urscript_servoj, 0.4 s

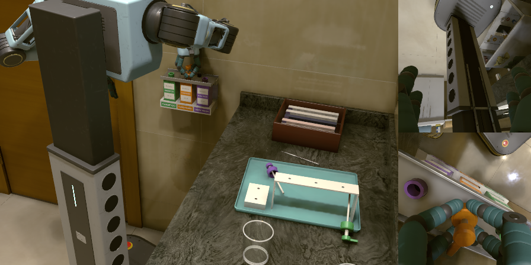R joints 68 -2 -82 63 -114 87 105, 487 60 948, 0 0 -100, -74 67 0, 2, tips 19 -9 129, 19 9 129, -19 11 129, -19 -11 130. L joints -41 40 9 137 -112 105 -32, 156 229 924, -41 -39 -82, 54 -83 13, 112, tips 19 66 131, 19 -66 131, -19 -66 131, -19 66 131. Torso joints 804. Base. Camera -816 -959 1644, 69 51 -51, 60 -80 1
servoj([1.1888, -0.0291, -1.4270, 1.0920, -1.9823, 1.5237, 1.8384]) # right
rq_move(250) # right
set_thumb([0.019, -0.009, 0.129]) # right
set_index([0.019, 0.009, 0.129]) # right
set_middle([-0.019, 0.011, 0.129]) # right
set_ring([-0.019, -0.011, 0.130]) # right
servoj([-0.7090, 0.6922, 0.1646, 2.3933, -1.9528, 1.8390, -0.5500]) # left
rq_move(0) # left
set_thumb([0.019, 0.066, 0.131]) # left
set_index([0.019, -0.066, 0.131]) # left
set_middle([-0.019, -0.066, 0.131]) # left
set_ring([-0.019, 0.066, 0.131]) # left
set_torso([0.804])
set_base([0.000, 0.000, 0.0000])

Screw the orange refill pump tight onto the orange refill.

servoj([1.1395, -0.0386, -1.3474, 1.0921, -2.0630, 1.5717, 2.7654]) # right
rq_move(255) # right
set_thumb([0.019, -0.003, 0.126]) # right
set_index([0.019, -0.005, 0.122]) # right
set_middle([-0.019, -0.002, 0.123]) # right
set_ring([-0.019, 0.004, 0.123]) # right
servoj([-0.7103, 0.6919, 0.1641, 2.3945, -1.9543, 1.8381, -0.5498]) # left
set_base([0.000, 0.000, 0.0001])
